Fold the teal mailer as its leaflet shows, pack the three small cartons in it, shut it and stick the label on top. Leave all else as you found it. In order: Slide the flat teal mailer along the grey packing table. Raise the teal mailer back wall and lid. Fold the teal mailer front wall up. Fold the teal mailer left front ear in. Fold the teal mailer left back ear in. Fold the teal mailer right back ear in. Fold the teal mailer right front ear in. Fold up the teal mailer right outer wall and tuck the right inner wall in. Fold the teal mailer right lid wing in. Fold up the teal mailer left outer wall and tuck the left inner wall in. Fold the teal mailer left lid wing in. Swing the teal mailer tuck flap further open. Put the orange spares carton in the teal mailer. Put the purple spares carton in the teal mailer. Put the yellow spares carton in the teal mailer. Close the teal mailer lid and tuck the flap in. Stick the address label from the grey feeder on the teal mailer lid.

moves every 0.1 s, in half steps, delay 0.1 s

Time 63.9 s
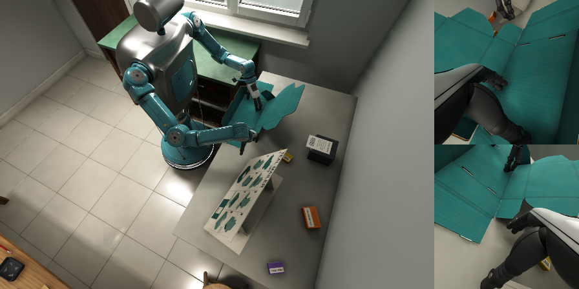C559 R524742391498598481564516575096t515488623i521606624m504607626e442699382 L536753473502600498452503588096t515509623i521398625m504398625e487724554

R502502499 Lt499495501
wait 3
Rm500499500
Ri498500500m500482499
Ri496500500m500455487 Lm500504502
Ri495500500m502443463
Ri496500500m502460455 Lt500495501
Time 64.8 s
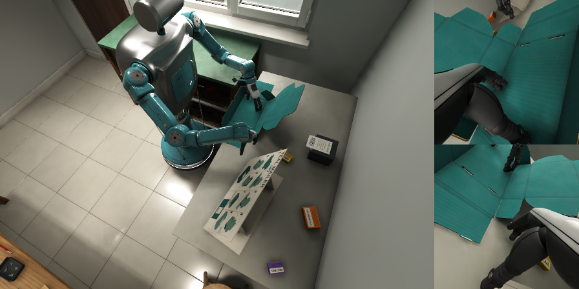C559 R523742391498598481564516575087t515488623i519605624m504573619e442699382 L536754473502600498452503588096t515508623i521398625m504398625e487723554

Rm502482467
hold
Rm500498493
Rm500499495
R504504499
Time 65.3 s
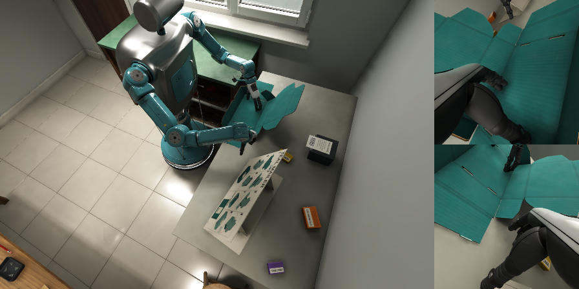C559 R523742391498598481564516575072t515488623i516605624m506544577e442699382 L536753473502600498452503588096t515508623i521398625m504398625e487724554

R520508501504504493500
R540514504506510485500
R542522523500508492500 Lm500504501
R528524544493502504500
R499518553492498508500
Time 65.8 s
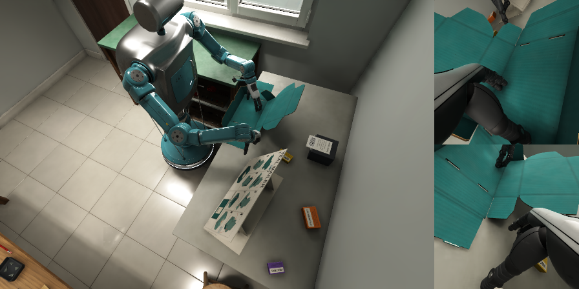C559 R530746395502598482568512573072t515488623i516605624m506543574e444700385 L536754473502600498452503588096t515509623i521398625m504398625e487724554

R466512545497498505500
R451500537508490500500
R451490539519480497500i501501500
R468484545528476495500i501501500 Lm500503502
R487484552530476495500
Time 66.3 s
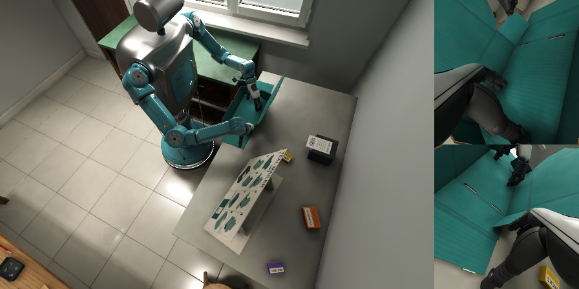C559 R521745407503599488560507579072t515488623i515605624m506543574e439706385 L536754473502600498452503588096t515509623i521398625m504398625e487723554

R504492559524480496500
R517502564515488500500 Lt500495501
R528510561506494500500i501502499
R538520555502498500500i501503499
R547530543
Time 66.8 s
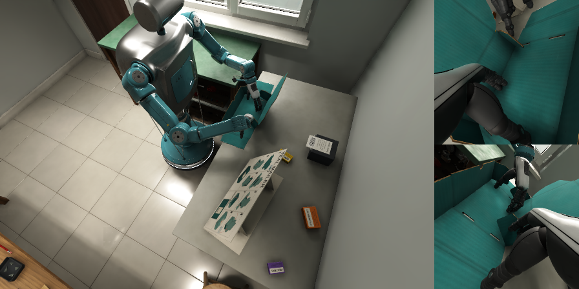C559 R524745423506600504550493586070t515488623i516603625m506543574e442708390 L536753473502600498452503588096t515508623i521398625m504398625e487723554

R552534530i500505498
R537524516 Lm499503501
R517512506
hold
R502502499i499504498 Lt501495501
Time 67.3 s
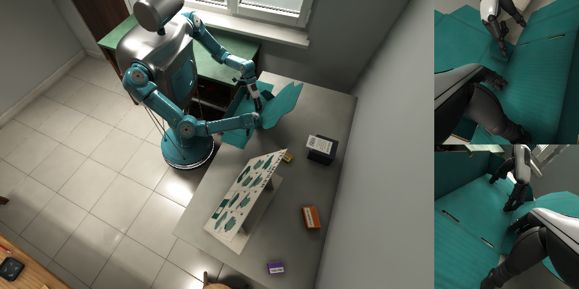C559 R532750429506600504550493586071t515488623i516604624m506543574e450705399 L536754473502600498452503588096t515508623i521398625m504398625e487723554

hold
Ri499505498
hold
hold
Lm500503502
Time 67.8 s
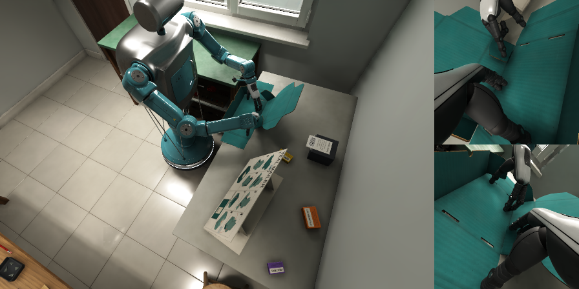C559 R532750429506600504550493586072t515488623i515607623m506543574e450705398 L536754473502600498453502588096t515508623i521398625m504398625e487723554

R496498501497500495500
R476488504490502483500i500501500
R455476505483502471500e426540452
R441466505481502468500i500499500
R436458500483502471500i500498501
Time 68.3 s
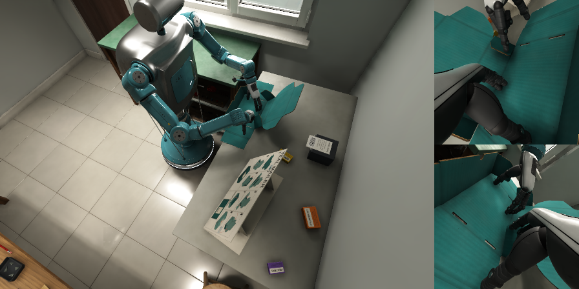C559 R526746429521598495550494586073t515488623i515608623m506543574e441711393 L536753473502600498453503588095t515508623i521398625m504398625e487724554

R437448490489502479500
R438438476
R430446468501498502500
R415466468502498509500
R403484477504498517500 Lm499503501
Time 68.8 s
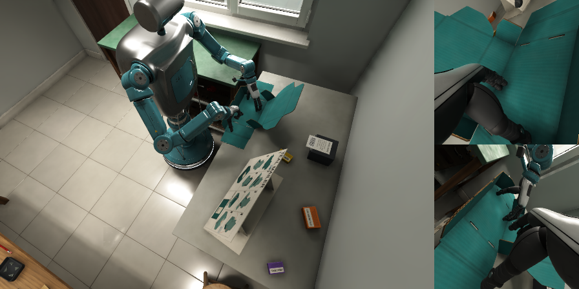C559 R507732424532594488550494586072t515488623i515606624m506543574e424712381 L536753473502600498453503588095t515508623i521398625m504398625e487724554

R397498492507498529500
R398516505504498532500
R404534511496500530500
R436558508489500526500
R481582501482500520500
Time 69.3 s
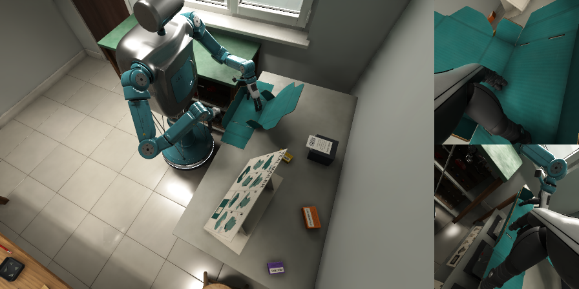C559 R480736423510599488550505586072t515488623i515606624m506543574e408710373 L536754473502600498453502588095t515508623i521398625m504398625e487724554

R523572491484500513500
R550534482
R565504480505500497500 Lm499503502
R568494484515500489500
R567492496520500487500
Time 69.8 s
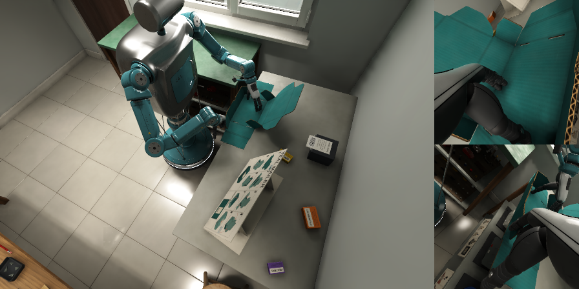C559 R488746420505598483550512586072t515488623i516606624m506543574e414712376 L536754473502600498453502588095t515508623i521398625m504398625e487724554

R567494513522500485500i499500500 Lt501496500
R560498532519500488500
R550504546514500495500
R537510557511500505500
R526518560509500513500i499502499
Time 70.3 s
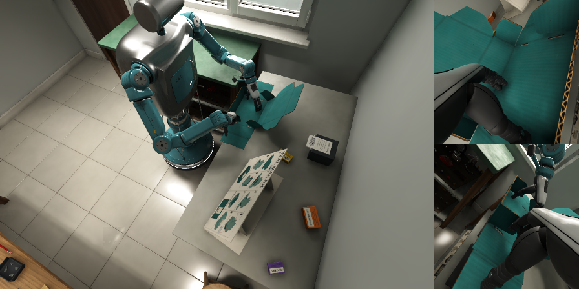C559 R503746428513599500550494587071t515488623i515604624m506543574e421714382 L536753473502600498453503588096t515508623i521398625m504397625e487724554

R511522563512498519500i500502499
R495524561514498524500i500502499
R491520543512498519500i501504499
R495512519 Lm500504501
R499504504501500502500i501505498
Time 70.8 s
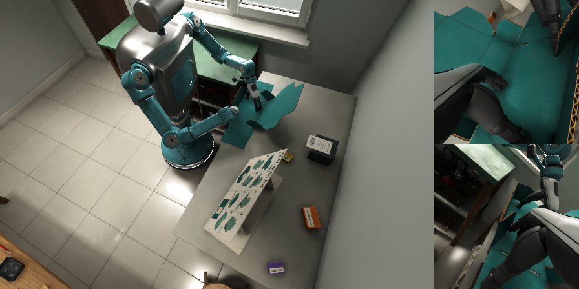C559 R503751442496599510550493587071t515488623i515604624m506543574e430717390 L536753473502600498453503588096t515508623i521398625m504397625e487724554

Ri501504499
R514486485
R532462465
R535442451495500497500
R523436450490498489500i500499500
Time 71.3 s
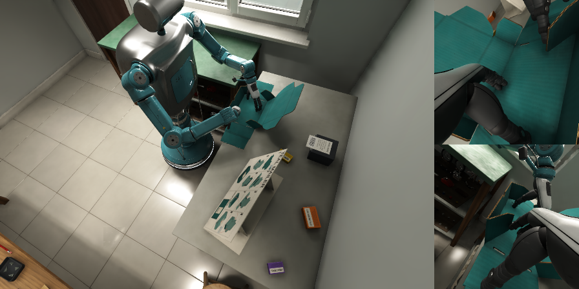C559 R507745438496599510550493586073t515488623i516608623m506543574e432715389 L536754473502600498453502588096t515509623i521398625m504398625e487724554

R504434452480496480500i500498501
R485432453472494472500 Lm499504502
R482448466477494476500
R491478485488496489500
R501498496
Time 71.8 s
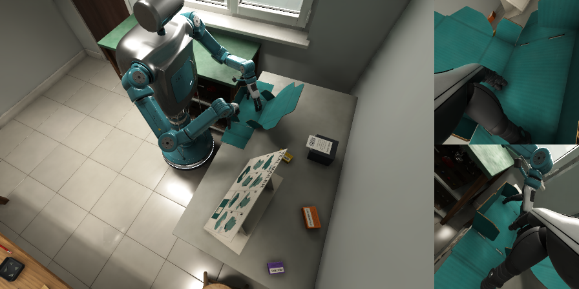C559 R506729426515599492546500589072t515488623i516606624m506543574e431708380 L536754473502600498453503588096t515509623i521398625m504398625e487724554

hold
hold
hold
hold
hold
hold
Lm499505501
hold
hold
hold
Lm499505502
hold
hold
Lt502495501
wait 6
Lm500505502
hold
hold
hold
hold
Lm499505502
hold
hold
hold
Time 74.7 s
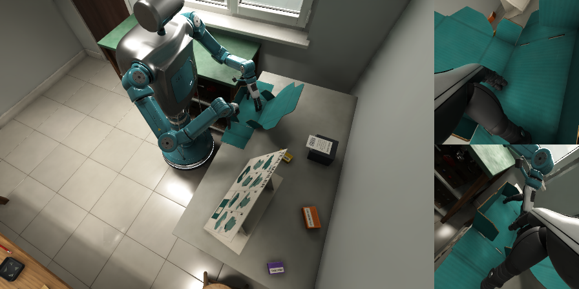C559 R506729426515599492545501589072t515488623i516606624m506543574e431707380 L536753473502600498453503588096t515509623i521398625m504398626e487724554

hold
Lt502495501
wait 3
Lm499504501
hold
R494504499497500495500t500503501i499497501
R460512496486498476500t500509502i499491502
R425526493474496458500t500511501i500489501e387530475
R408544495467496450500t500505501i500495501
R414560497467494450500t500514502i500487502m500500497
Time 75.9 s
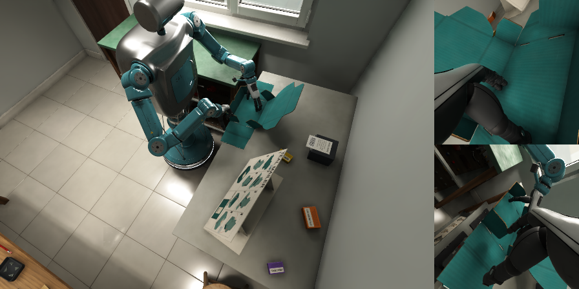C559 R496733424536591479544503590057t515497625i515596626m506543574e418711377 L536754473502600498453503588096t515509623i521398625m504398625e487723554

R433578497472494458500t500502500i500498500m501500500
R456594495475494467500t500507501i500492501m500500499
R481608493480496474500t501516500i501484500m500500498
R504604491484498481500t500497499i500503499m500500501
R531562485490498489500t500502500i500497500m500500501
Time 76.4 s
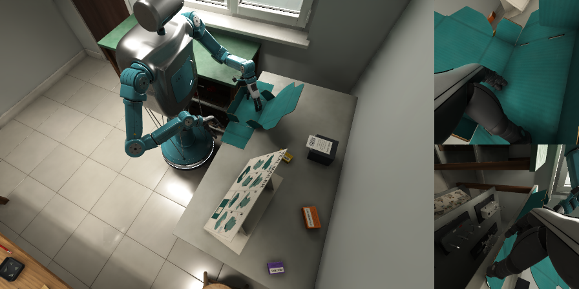C559 R483755423563568463542509590036t516511626i516581627m506543572e386716379 L536754473502600498453502588096t515509623i521398625m504398625e487723554

R548514481497498495500t499489498i499512498m500500502
R542468482505500497500i500507499
R527440484515502500500
R519426482524500504500
R520424480531500508500t500499500 Lt502496501
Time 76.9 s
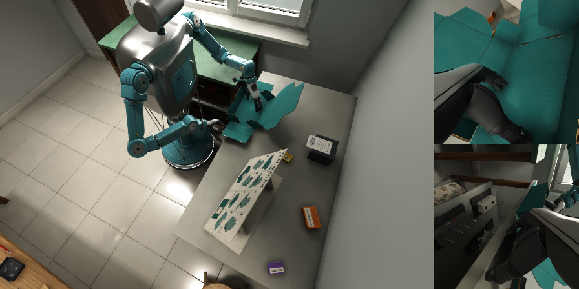C559 R491752419566567466542504591052t515501624i517593626m506543574e389715378 L536753473502600498453502588095t516508623i521398625m503397625e487723554

R520432480535500517500i498501499
R521440481537498524500 Lm500505502
R522446485536496528500
R525452490534494529500e547468479
R529462499533492531500i499501500 Lm501505502
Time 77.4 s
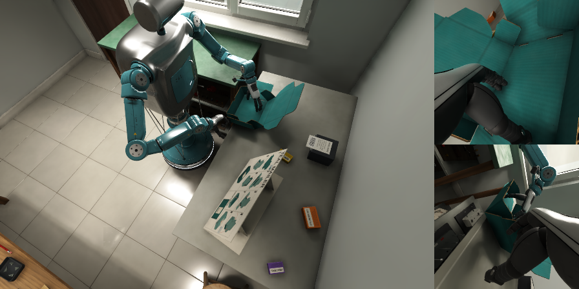C559 R496736415552585490542484590053t515500624i515593625m506543574e398702366 L536753473502600498453503588095t516508623i521398625m503397625e487723553

R533472508533490531500
R535478515531490533500
R538480520531490533500
R546484530531488533500 Lm501506501
R548490537526488527500i500501500
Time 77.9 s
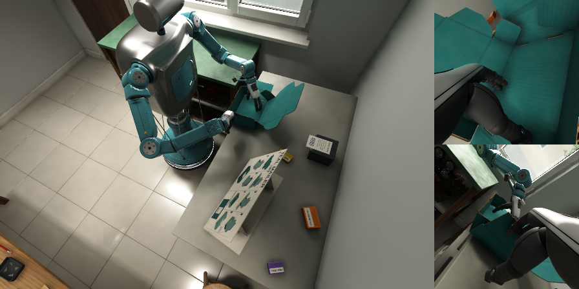C559 R503729419525595521540470587053t515500624i514593625m506543574e415700367 L536753473502600498452503588095t517508623i521398625m504397626e487723554

R530496526514494516500
R510500509
Lt500496500
R500504492
R486512465496504491500
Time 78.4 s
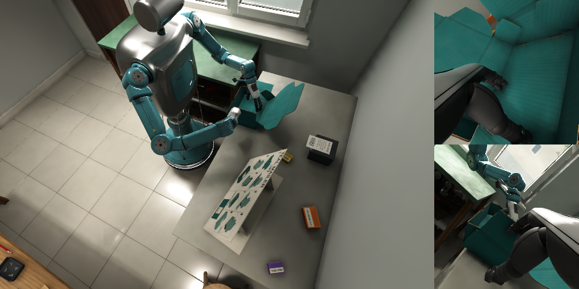C559 R508728424515594530540466585053t515500624i515593625m506543574e426701372 L536754473502600498452502588095t517508623i521398625m504397625e487723553

R470522439492506483500 Lt500496501
R464534431490508481500i501502500
R467544436490508481500 Lm501507502
R469554443490508481500i501501500
R476556450492508482500i500499500
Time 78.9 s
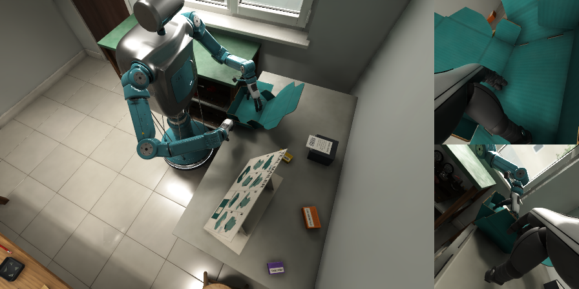C559 R500736408531593522540466585054t515500624i515595625m506543574e411702367 L536754473502600498452502588096t517508623i521398625m504397625e487723553

R487536472
R499514489
R502502499498500500500
Lm501507501
Lt499496500
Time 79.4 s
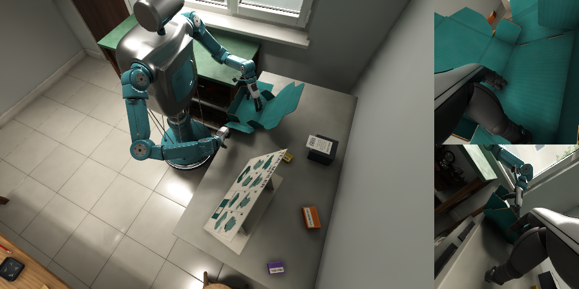C559 R498742403538591518540466585053t515500624i515594625m506543574e403704367 L536753473502600498452502588095t517508623i521398625m504397625e487723553

hold
hold
R504500501 Lt499496501m501508502
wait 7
Lt498496501
hold
hold
hold
L494520507t498495501m501508502
L494484507t498495500
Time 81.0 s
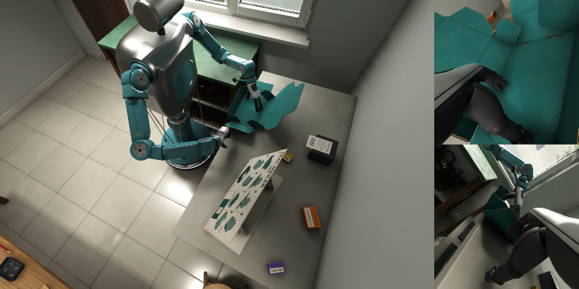C559 R498742403538591518540466585053t515500624i515594625m506543574e403704367 L536753473502600498452502588095t516508623i521398625m504398625e487723553

L496442507500500506500t498496500
L508404510483492518500t500505499i500496499m501498500
L516398517464484534500t501507500m500491499
L526420521454480544500t501506500m499490498e503498505
L529444522449478547500t500504500
